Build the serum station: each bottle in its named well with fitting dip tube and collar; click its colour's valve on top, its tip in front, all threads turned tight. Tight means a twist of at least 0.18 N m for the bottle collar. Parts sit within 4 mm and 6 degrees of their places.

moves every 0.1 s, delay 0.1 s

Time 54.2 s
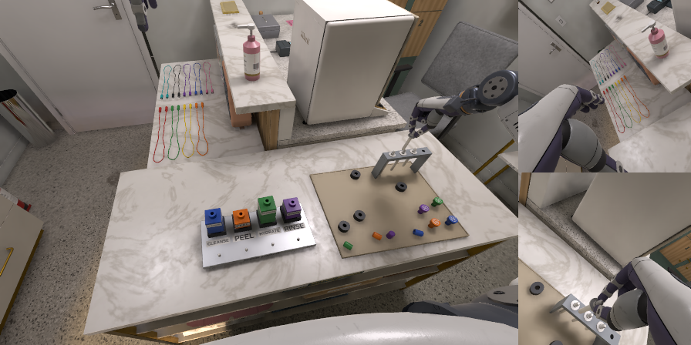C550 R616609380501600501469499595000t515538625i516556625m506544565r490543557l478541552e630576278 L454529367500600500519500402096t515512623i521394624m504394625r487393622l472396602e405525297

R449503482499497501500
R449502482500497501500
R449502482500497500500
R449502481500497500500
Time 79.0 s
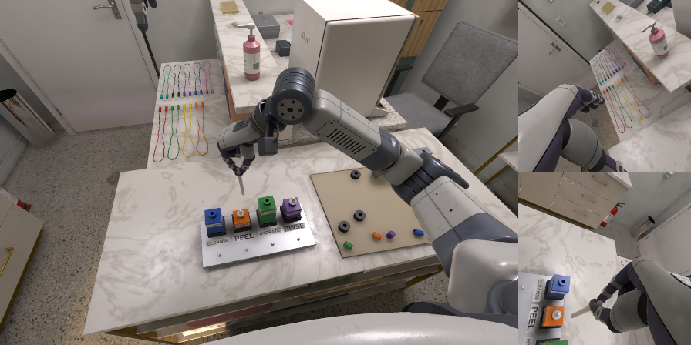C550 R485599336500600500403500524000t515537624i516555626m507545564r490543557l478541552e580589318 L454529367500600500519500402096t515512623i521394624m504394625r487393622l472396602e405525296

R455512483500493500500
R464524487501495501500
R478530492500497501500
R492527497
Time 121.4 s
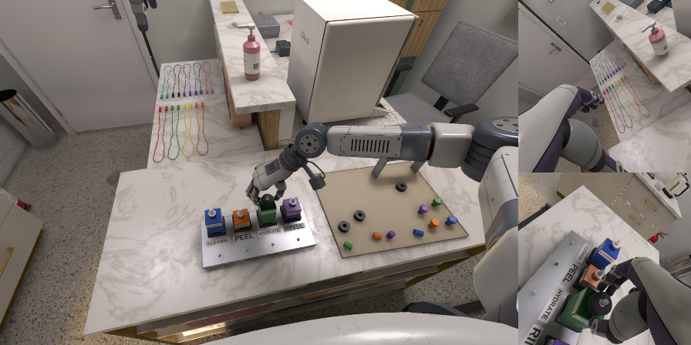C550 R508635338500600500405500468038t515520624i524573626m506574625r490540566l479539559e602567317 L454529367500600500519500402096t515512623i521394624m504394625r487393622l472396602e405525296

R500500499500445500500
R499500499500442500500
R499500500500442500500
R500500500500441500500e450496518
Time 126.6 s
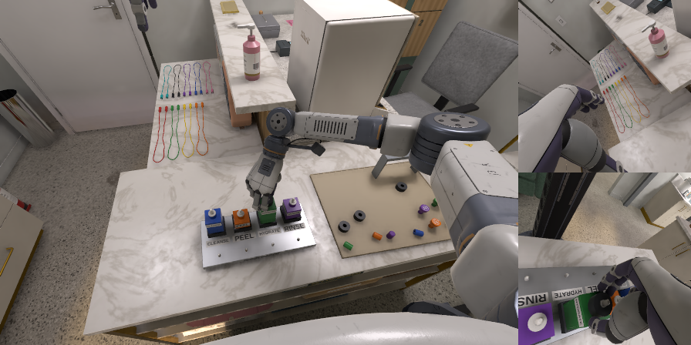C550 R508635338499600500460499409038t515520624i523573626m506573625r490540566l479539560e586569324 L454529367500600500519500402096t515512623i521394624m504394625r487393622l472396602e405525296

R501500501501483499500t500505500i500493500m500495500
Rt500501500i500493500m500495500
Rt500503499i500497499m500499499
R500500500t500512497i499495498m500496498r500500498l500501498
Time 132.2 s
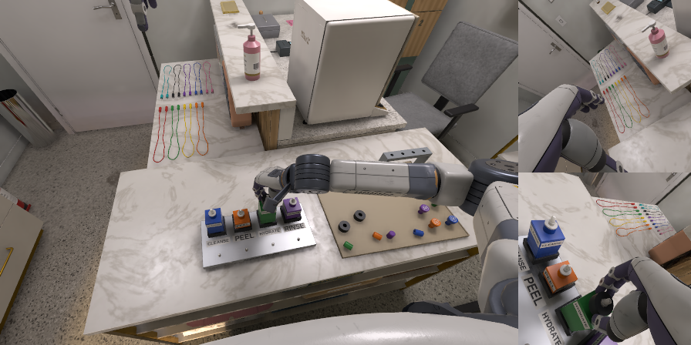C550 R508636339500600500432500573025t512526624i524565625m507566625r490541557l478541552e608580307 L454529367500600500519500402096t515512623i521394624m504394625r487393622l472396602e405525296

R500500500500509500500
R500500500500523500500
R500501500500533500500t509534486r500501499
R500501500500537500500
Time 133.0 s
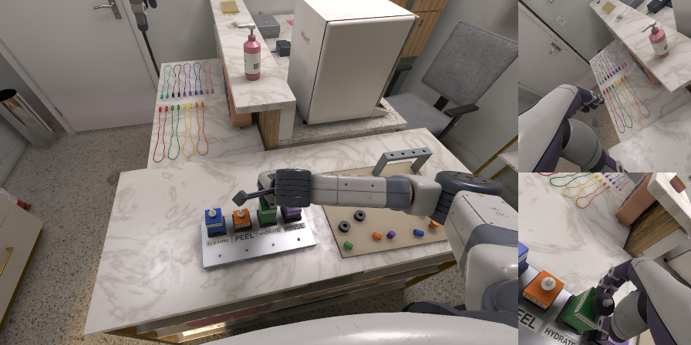C550 R508636338500600500476500597023t507527623i525564625m507567625r490543556l478542551e599590308 L454529367500600500519500402096t515512623i521394624m504394625r487393622l472396602e406525296

Rt517532488i496485495
R501500501500499500500t509516496i498493498m499491497
R500500501500495500500t499500500i500501500m501500500
R500500500500494500500t499498500i500502500m500502500
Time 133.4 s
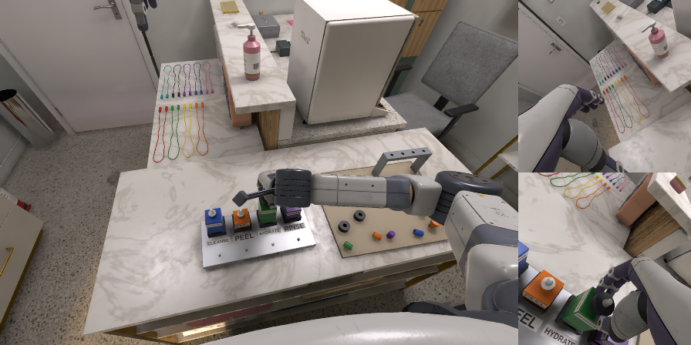C550 R508636339500600500473500596025t507526623i525565625m507567625r490543556l478542551e599590308 L454529367500600500519500402096t515512623i521394624m504394625r487393622l472396602e405525296

Rt500496500i500504500m500505500e502495502
Rt503489500i500512500m500512500r500499502l500499502
Rt507489500i500513500m500510500r500499503l500499503
R500490500t506494501i499508500m500504500r500498507l501497504
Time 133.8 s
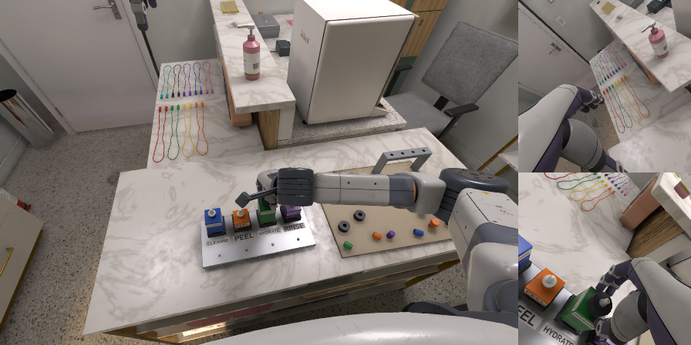C550 R508636338500600500470500596045t510516624i526575625m507578625r490542557l478541552e600588308 L454529367500600500519500402096t515512623i521394624m504394625r487393622l472396602e405525296

R500476500t505499501r500500505l501499505
R511468499t502502501i499499500r500499503
R527470497500499499500i499499500r500500502l500500503
R543481496t501501500r500500502
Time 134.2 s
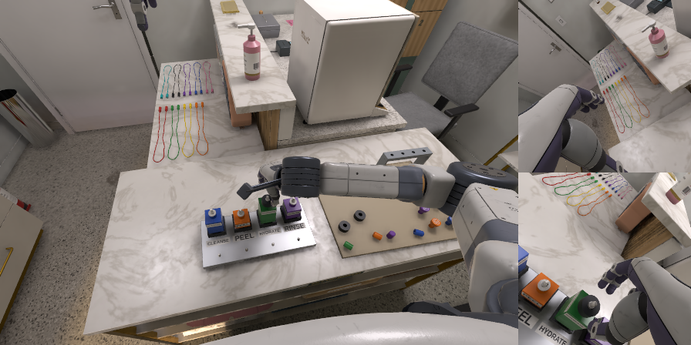C550 R511627338500600500470500596047t514516625i524578625m507577625r490541562l479540557e601585309 L454529367500600500519500402096t515512623i521394624m504394625r487393622l472396602e405525296

R552495495499498500500r500500502l500500502
R555506494r500500502e552470459
R556509494500498500500
R555508494500498500500r500500501
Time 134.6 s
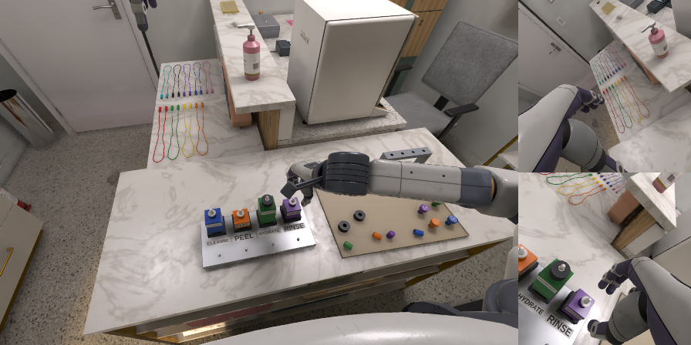C550 R535626336500600500468500595046t515516625i524577625m507577625r490541565l478539559e624571292 L454529367500600500519500402096t515512623i521394624m504394625r487393622l472396602e405525296

R555508494500498500500
R554510494500498500500
R554514494500498500500
R549524495
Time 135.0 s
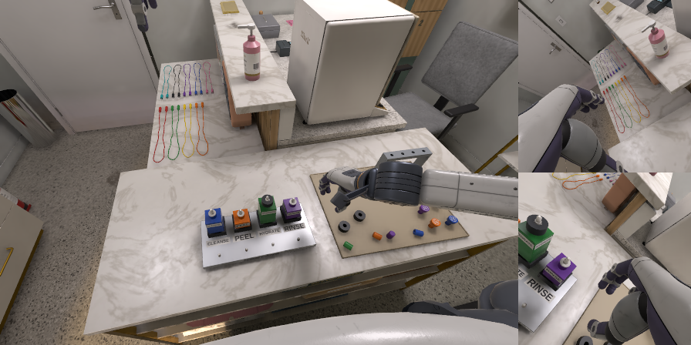C550 R554629333500600500465500594046t515516625i524577625m507577625r490541566l478539559e634560277 L454529367500600500519500402096t515512623i521394624m504394625r487393622l472396602e405525296

R540535497500499500500
R526546498
R514551499
R505546499
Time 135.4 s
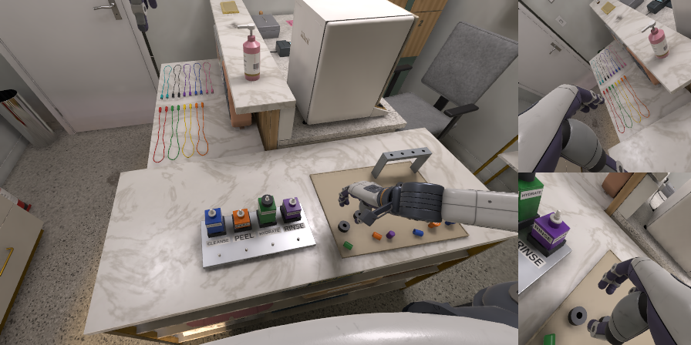C550 R569644332500600500464500593046t515516625i524577625m507577625r490541566l478539559e638553269 L454529367500600500519500402096t515512623i521394624m504394625r487393622l472396602e405525297

R501536500
R500521500
R499509500
hold
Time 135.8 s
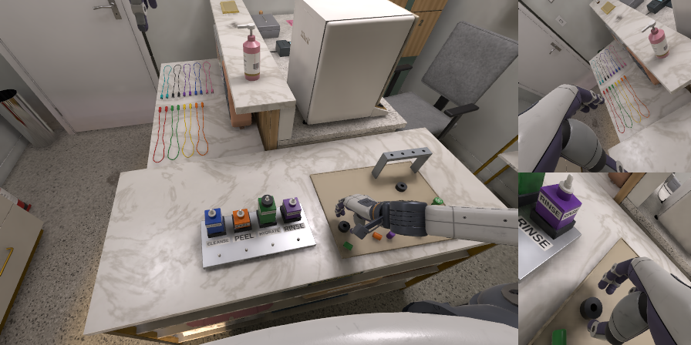C550 R570657331500600500464500593046t515516625i524577625m507577625r490541566l478539559e636561272 L454529367500600500519500402096t515512623i521394624m504394625r487393622l472396602e405525296

hold
hold
hold
R500506500
R500513500t500505500i500495500m500495500
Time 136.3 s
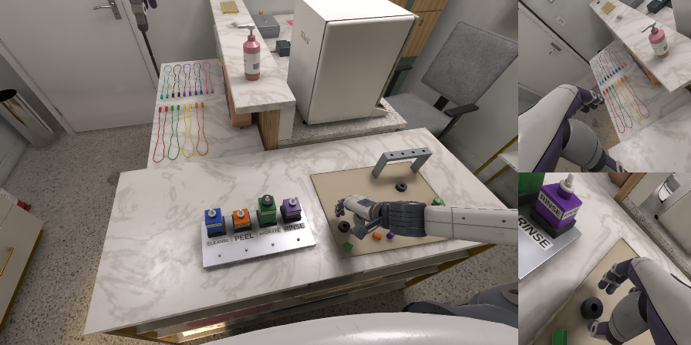C550 R570657332500600500464500593046t515516625i524577625m507577625r490541566l478539559e636561272 L454529367500600500519500402096t515512623i521394624m504394625r487393622l472396602e405525296

R500516499
R501514500t500505500m500495500
R500508500t500504500i500496500m500495500
Rt500504500i500496500m500495500
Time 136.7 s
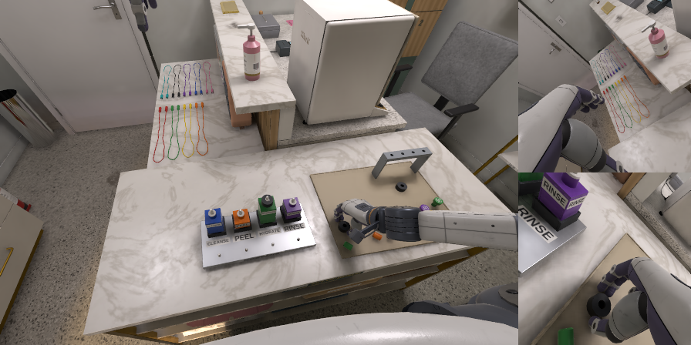C550 R570663331500600500464500593036t515521625i524572625m507572625r490541566l478539559e635564273 L454529367500600500519500402096t515512623i521394624m504394625r487393622l472396602e405525296

Rt500504500i500496500m500495500
Rt500505500i500496500m500495500
Rt500500499i500496500m499500500
Ri500496500
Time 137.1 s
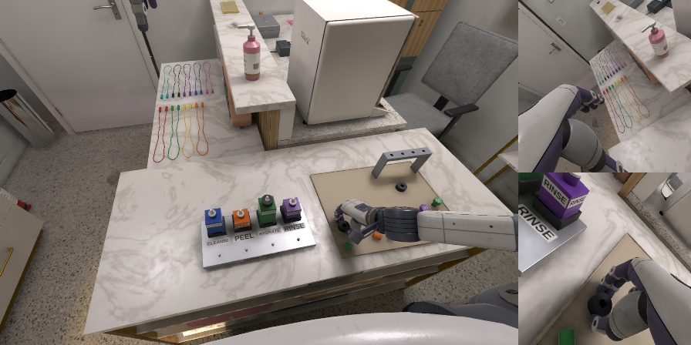C550 R570663332500600500464500593029t515524625i524568625m507568626r490541566l478539559e635565274 L454529367500600500519500402096t515512623i521394624m504394625r487393622l472396602e405525296

Rt500507499i500499500m500497499
Rt501514498i499497499m500493498r500500498l501500498
R500498500500499500500t501511498i499498499m500495498r500500497
R500486500t501511498i499496499m500494498l501501497
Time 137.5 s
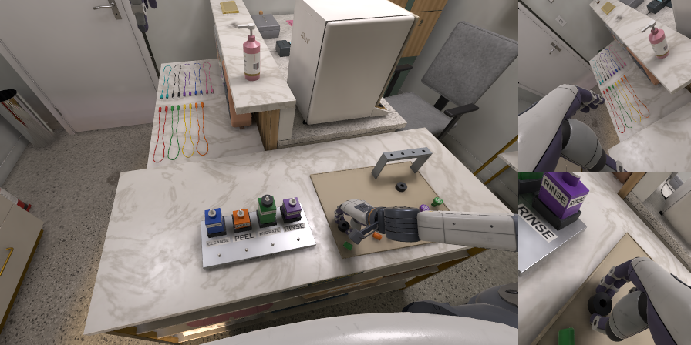C550 R570663331500600500464500593027t515525624i524567625m506567625r490541564l479539558e635565274 L454529367500600500519500402096t515512623i521394624m504394625r487393622l472396602e405525296

R500472500500497500500t501512498i499494499m500493498r500500497
R499458500500492500500t501513497i499494498r500500497l501500498
R497451500500486500500l500500498
R487453500500482500500t501514496i499494498m500492497r500500497l500500498
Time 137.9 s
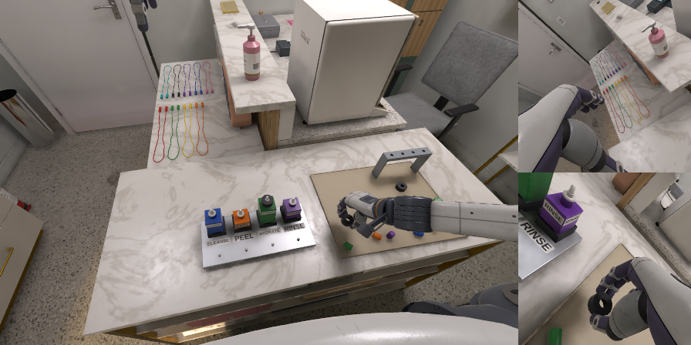C550 R569648332501600500454500589027t515525625i524567625m506567626r490541561l479540555e637555269 L454529367500600500519500402096t515512623i521394624m504394625r487393622l472396602e405525296

R474460499500481500500t501515496i499493498l500500498
R461470499500481500500t501516496m500491497r500501497l500501498
R453479500499482500500l500501498
R449486499499484501500t502517496l500501498
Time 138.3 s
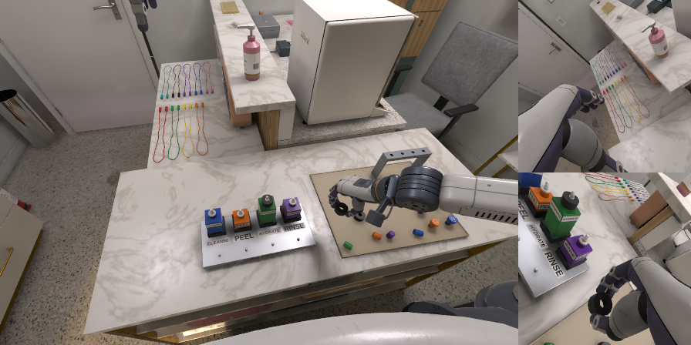C550 R558635331501600501435500576026t515526624i524567625m506567625r490541558l478541553e637554270 L454529367500600500519500402096t515512623i521394624m504394625r487393622l472396602e405525297

R447488499500485501500r500501499e483524534
R447488499500485500500t502517495i499492498
R448488499500485500500r499501499
R447489498500485500500r499501499
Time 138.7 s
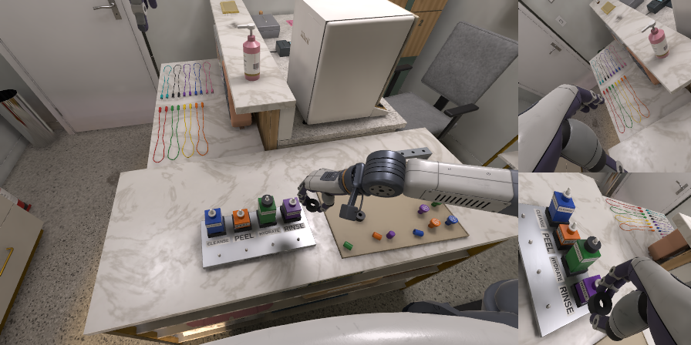C550 R533630331500600500418500557026t515526624i524567625m507567625r490542557l478541551e629566287 L454529367500600500519500402096t515512623i521394624m504394625r487393622l472396602e405525296

R447488499500485500500m499490496
R448488499500485501500
R448488499500486501500e461511539
R448488499500486500500e458509538
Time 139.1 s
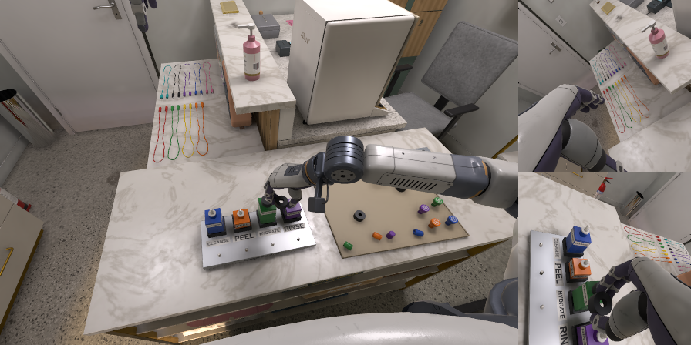C550 R512625331500600500408500539026t516526624i524567625m506567625r490543556l478541551e615574303 L454529367500600500519500402096t515512623i521394624m504394625r487393622l472396602e405525296

R447488499500485500500e454506537
R447488499500485500500e453506533
R448488499500485500500
R448488498500485501500
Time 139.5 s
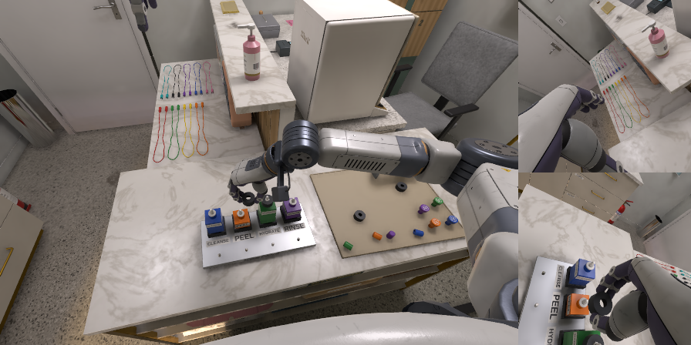C550 R493620330501600500402501521026t516526624i524567625m506567625r490543556l478541551e601575314 L454529367500600500519500402096t515512623i521394624m504394625r487393622l472396602e405525296

R449491498500486501500
R454504499501488500500
R463518499501490500500
R479525499500494501500
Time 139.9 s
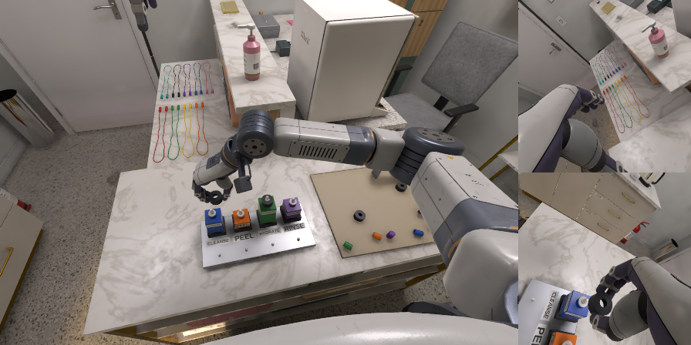C550 R471621330501600500400501500026t516526624i524567625m506567625r490543556l478541551e577578324 L454529367500600500519500402096t515512623i521394624m504394625r487393622l472396602e405525296

R492524500
R500516500
R502506500500500500500
hold
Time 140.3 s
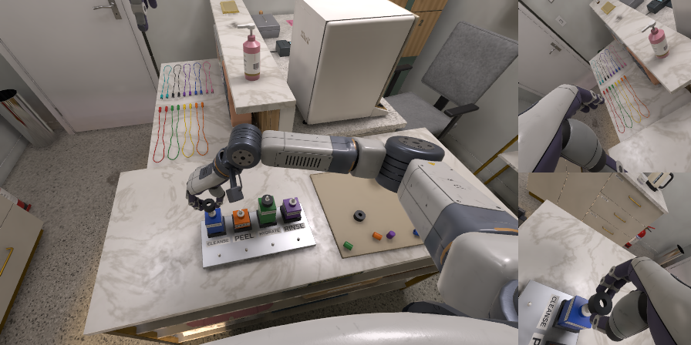C550 R469628330500600500400500498026t516526624i524567625m506567625r490543556l478541551e574582323 L454529367500600500519500402096t515512623i521394624m504394625r487393622l472396602e405525296

Rt500517496m500491497
R499501500
R500505501
R500510501
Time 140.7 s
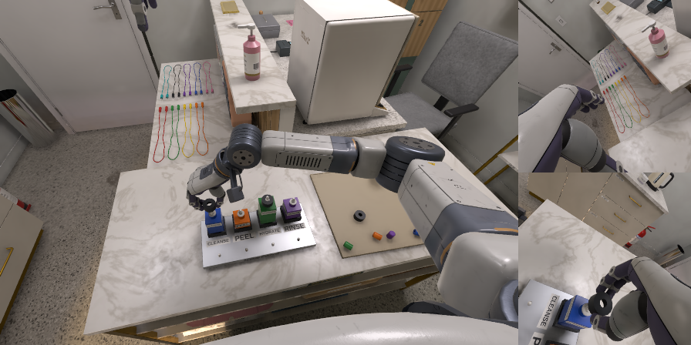C550 R469628330500600500400500498026t515526624i524567625m506567625r490543556l478541551e575582323 L454529367500600500519500402096t515512623i521394624m504394625r487393622l472396602e405525296

R501511501
R500511501
R500512501
R500514500e499503499
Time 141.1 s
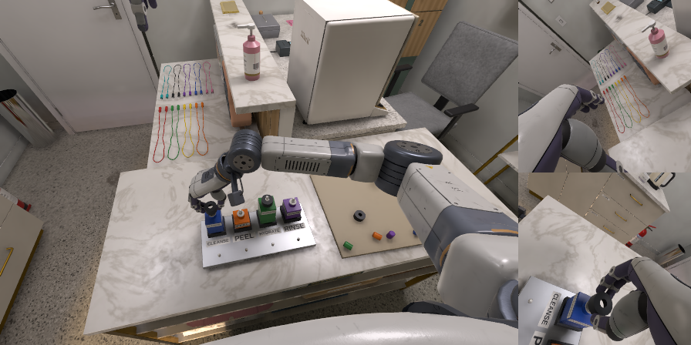C550 R469633331500600500400500498026t514526624i524567625m506567625r490543556l478541551e575584322 L454529367500600500519500402096t515512623i521394624m504394625r487393622l472396602e405525296

R500512500
R500509500
R500507500
R500506500
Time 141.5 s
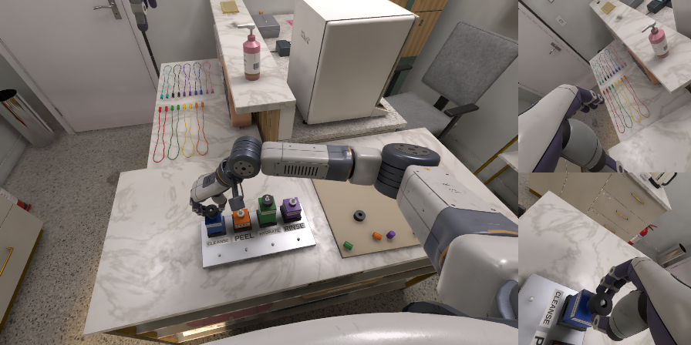C550 R469636331500600500400500498026t514526624i524566625m506567625r490543556l478541551e574585322 L454529367500600500519500402096t515512623i521394624m504394625r487393622l472396602e405525296

R501506500
R500503500t503517496
hold
hold
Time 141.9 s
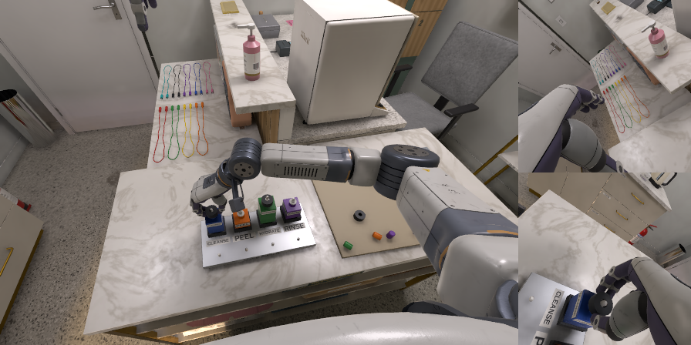C550 R469637331500600500400500498026t514526624i524567625m506566625r490543556l478541551e574585322 L454529367500600500519500402096t515512623i521394624m504394625r487393622l472396602e405525297

hold
R501501500500504500500t503521494i499491498m500490496
R500499500500510500500t503522494m500489496
R500500500500525500500e502521488
R500500499500541499500
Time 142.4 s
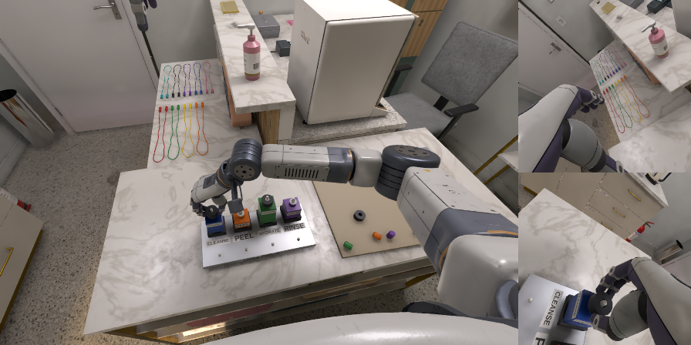C550 R469637331500600500400500504026t515526624i524567625m506566625r490543556l478541551e575586321 L454529367500600500519500402096t515512623i521394624m504394625r487393622l472396602e405525296

R501501499500550500500i498490497
R500501500501553500500
R500501500500553500500
R500501500500554500500
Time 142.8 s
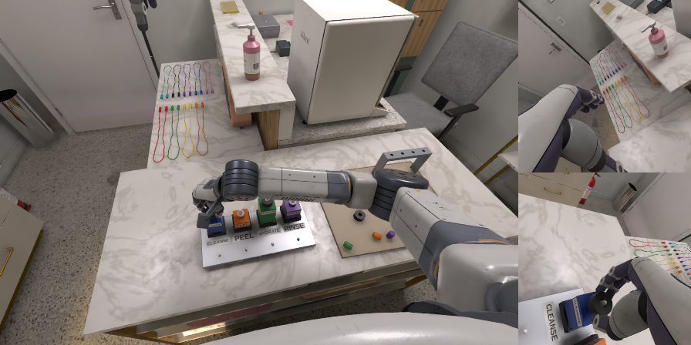C550 R469637331500600500428500569025t515526624i524567625m506567625r490543556l478541551e568601313 L454529367500600500519500402096t515512623i521394624m504394625r487393622l472396602e405525297

R500501500500554500500e456519488
R500500500501551499500t502517495i498492498m500491497
R500500500501533499500t501507499i499497500m500496499
R500500500500511499500t500499500i500501500m500501500
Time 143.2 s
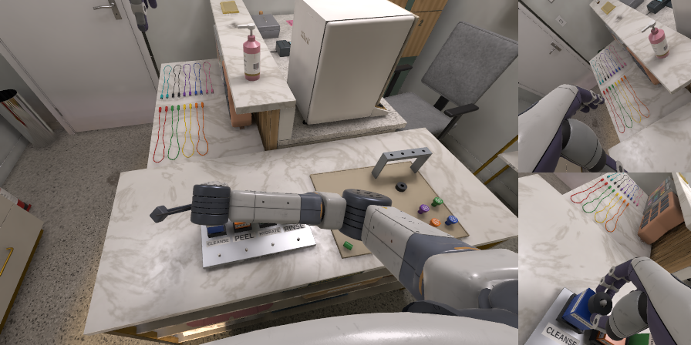C550 R469637331499600500491500600026t515526624i524567625m506567625r490543556l478541551e553608308 L454529367500600500519500402096t515512623i521394624m504394625r487393622l472396602e405525297

R501500501500481499500t500497500i500503500m500503500
R501501501500457499500t500496500i500505500m500505500e539482515
R501501501500445500500t500495500i500506500m500506500r500498503l500499503
R501500500500442500500i500503500m500504500r500498506
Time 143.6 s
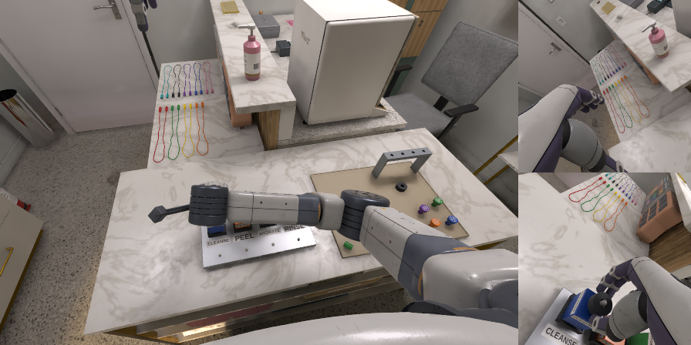C550 R469638331501600500458500591034t515522625i524571625m506571625r490543556l478541551e564603313 L454530367500600500519500402096t515512623i521394624m504394625r487393622l472396602e405525296

R500499499500442501500t500499500r500500505l501497504e537467518
R499499500499443501500r500500503l501499504
R499499501499447501500r500500502l501499504e513460521
R500499501499451501500r500500502
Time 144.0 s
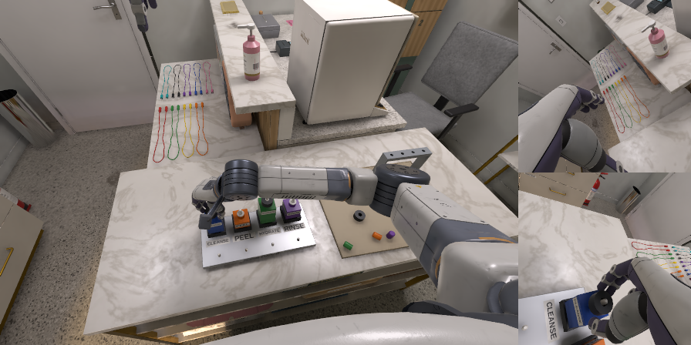C550 R469638330501600500409501542039t515520625i524573625m506574625r490541562l479539556e574592318 L454529367500600500519500402096t515512623i521394624m504394625r487393622l472396602e405525296

R500498502500455501500r500500502
R499498501499454501500r500500502l500500502
R499499500499454500500
R498500500499450500500r500500501
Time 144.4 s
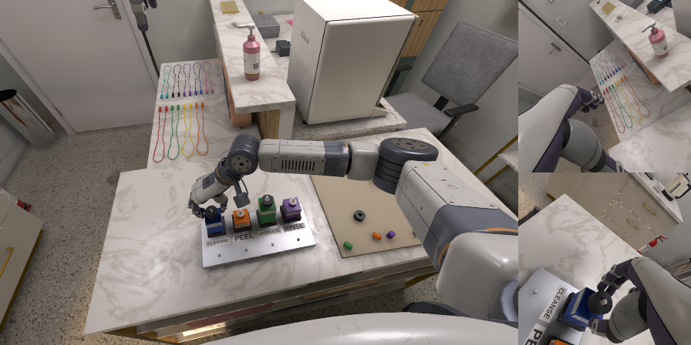C550 R469637331501600500405501469038t515520625i524573625m506574625r490541565l479539559e569582324 L454529367500600500519500402096t515512623i521394624m504394625r487393622l472396602e405525296

R499500499500446500500r500499501
R499499499500442501500
R499499499500441500500
R499500499500442500500e441482501
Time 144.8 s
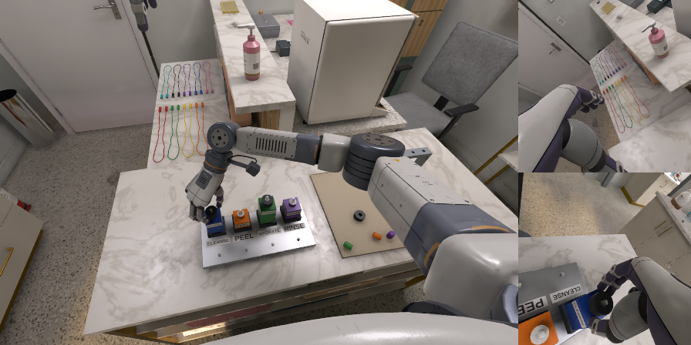C550 R469637330500600501444500417038t515520625i524573625m506574625r490540566l478539560e555581326 L454529367500600500519500402096t515512623i521394624m504394625r487393622l472396602e405525296

R499500499500442499500t500503500i500498500m500497500
R500500500500457499500t500506500i500495500m500495500
R500500499500478499500t500506500m500495500
Rt500502500i500495500m500495500
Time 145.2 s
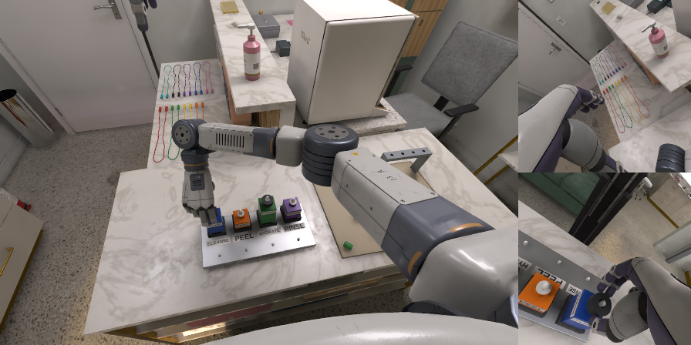C550 R469637330500600499519499402032t515523625i524570625m506570625r490540566l478539560e533575325 L454529367500600500519500402096t515512623i521394624m504394625r487393622l472396602e406525297

R501501501501499500500t500499500i500495500m500495500
Rt500504499i499499500m500499500
R500500500t501514497i499497499m500497499r500500499l501500498
Rt502522494i499494498m500494497r500500497l501500497
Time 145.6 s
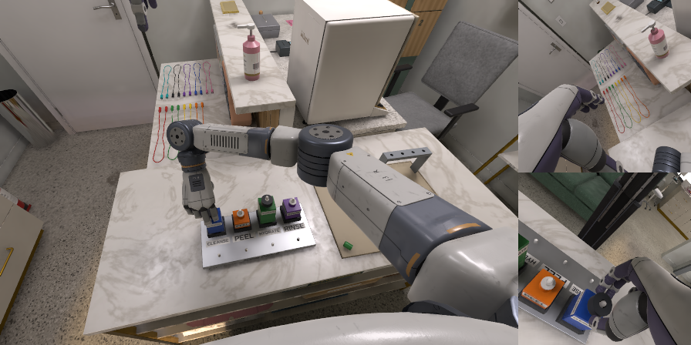C550 R469637330500600500522500402029t515523625i524567626m506567626r490540566l478539560e532575325 L454529367500600500519500402096t515512623i521394624m504394625r487393622l472396602e405525296

Rt502524493i499490497m500491496
Rt501522494m500490496r500500497l501500497
R500500500500509500500i498488497m500489496r500500497
R500500500500530500500l501501497e527505505
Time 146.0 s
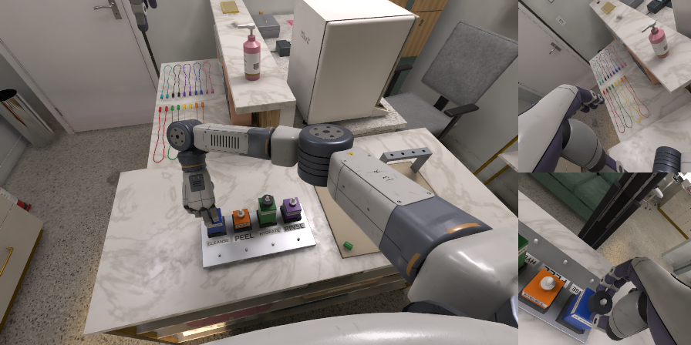C550 R469637330500600500522500402026t516527624i524568625m506568625r490540563l479539557e533575325 L454529367500600500519500402096t515512623i521394624m504394625r487393622l472396602e405525296

R500501501500549500500r500500497
R501501502500557501500
R501501501500559501500t504522493i499490497r500501497l500500498e559510502
R501500501500559501500
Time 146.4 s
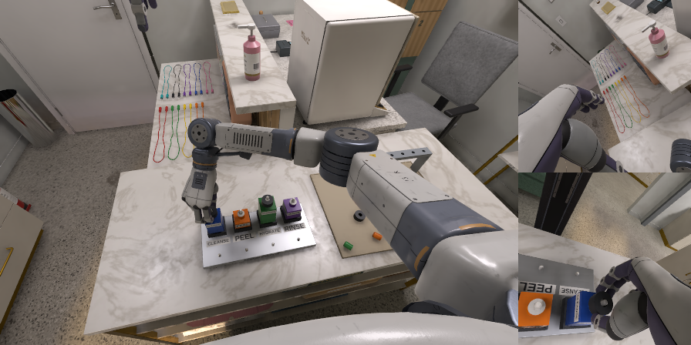C550 R469638331501600501465501406026t513526624i524567625m506568625r490540559l479540554e548579326 L454530367500600500519500402096t515512623i521394624m504394625r487393622l472396602e405525296

R500500501500557501500
R500500501500551501500t504522493r500501498l500501499
R500500500500547501500
R501500500500544500500e523501495
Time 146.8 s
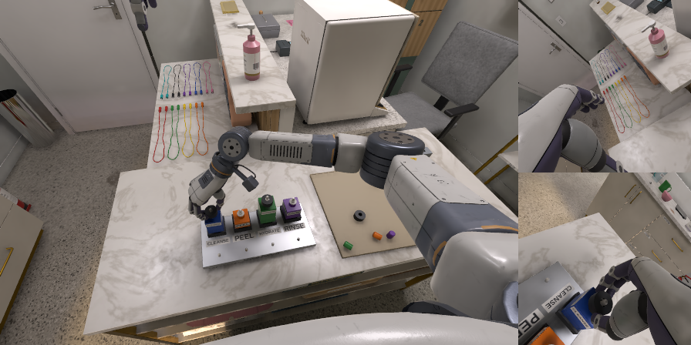C550 R469637331501600501409501458026t514527624i525567625m507568625r490541557l479540552e568580325 L454529367500600500519500402096t515512623i521394624m504394625r487393622l472396602e405525296

R501501499500544500500t504522493r499502499l500501499
R500501500500544500500
R500500500500547500500
R500500501500550500500
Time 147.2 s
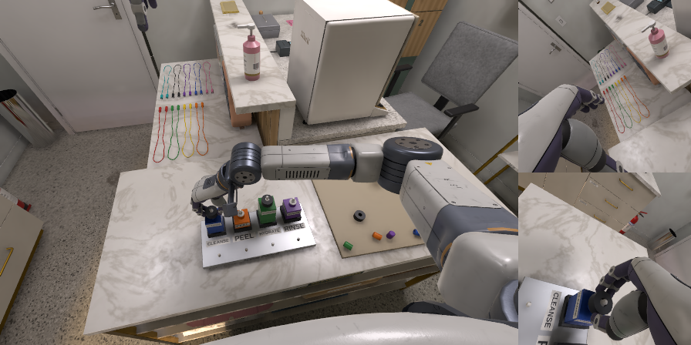C550 R469638331501600500404501527026t515527624i525567625m507568625r490543556l478542551e575585322 L454529367500600500519500402096t515512623i521394624m504394625r487393622l472396602e405525296

R500500501501553500500
R501500501501557500500
R501501500501559500500
R500501500500559499500t504521494m499490496
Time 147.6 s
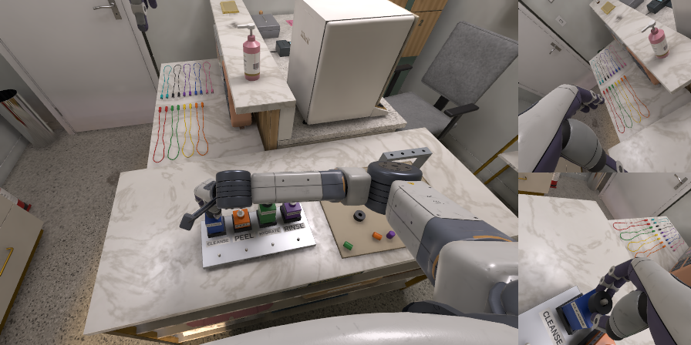C550 R469638331500600500440500580026t515527624i525567625m507568625r489543556l478542551e568595317 L454529367500600500519500402096t515512623i521394624m504394625r487393622l472396602e405525296

R500500500500544499500t502510498i499495499m500495499e459517488
Rt500499500i500501500m501500500
R501501501501490499500t500498500i500503500m500502500
R500501501500463499500t500496500i500504500m500504500
